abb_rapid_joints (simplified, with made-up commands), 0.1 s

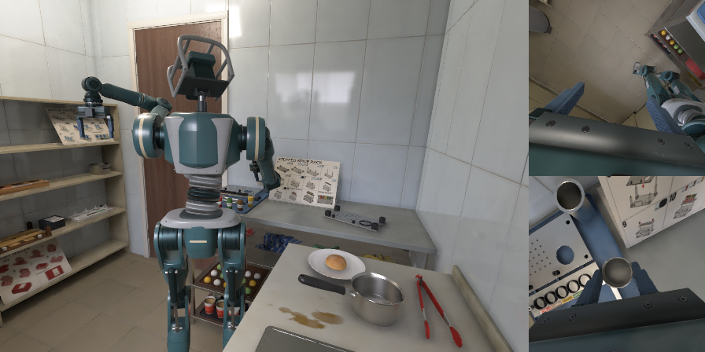R joints 37 16 -17 86 9 -105 50, 567 -279 132, 27 -21 -94, -64 -77 -1, 52. L joints 110 0 58 122 55 104 48, 154 472 425, 0 0 -100, 0 -100 0, 110. Torso joints 480. Base. Camera -1039 -165 519, 97 -8 -22, -8 -100 3
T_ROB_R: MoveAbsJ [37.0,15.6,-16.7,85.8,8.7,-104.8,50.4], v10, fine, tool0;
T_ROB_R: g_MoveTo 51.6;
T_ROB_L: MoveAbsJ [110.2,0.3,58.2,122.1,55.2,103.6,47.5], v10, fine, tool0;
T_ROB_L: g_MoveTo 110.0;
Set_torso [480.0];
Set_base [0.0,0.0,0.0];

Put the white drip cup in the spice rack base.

T_ROB_R: MoveAbsJ [28.1,19.3,-14.5,98.9,11.2,-108.2,48.6], v600, fine, tool0;
T_ROB_R: g_MoveTo 41.7;
Set_base [0.0,-0.1,0.0];
